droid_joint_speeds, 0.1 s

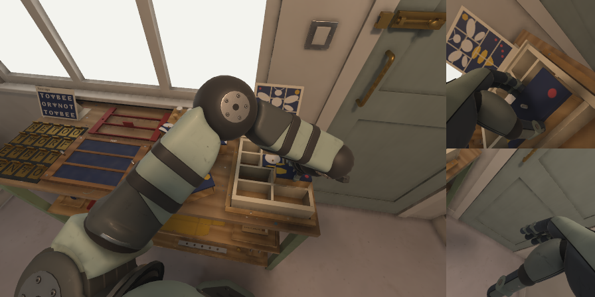R joints 153 -12 -61 123 -57 -9 -17, 430 -358 261, 0 0 -100, 100 0 0, 81, tips 13 -10 103, 18 89 104, 3 90 105, -11 90 102. L joints 121 -12 53 85 64 0 21, 538 -23 120, -1 2 -100, -96 -28 0, 49, tips 13 -9 105, 20 -70 106, 5 -71 106, -9 -36 47. Torso joints 699. Base. Head 26 49. Camera 125 32 629, 59 29 -75, 44 -90 0

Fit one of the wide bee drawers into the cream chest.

[0.00, 0.00, 0.00, 0.00, 0.00, 0.00, 0.00, 0.00, 0.000, 0.000, 0.000, 0.000, 0.000, 0.000, 0.000, 0.000, 0.000, 0.000, 0.000, 0.000, -0.07, -0.04, -0.03, -0.04, -0.02, 0.04, 0.02, 0.58, 0.000, 0.000, 0.000, 0.000, 0.000, 0.000, 0.000, 0.000, 0.000, 0.000, 0.000, 0.000, 0.000, 0.000, 0.000, 0.00, 0.00, 0.00]
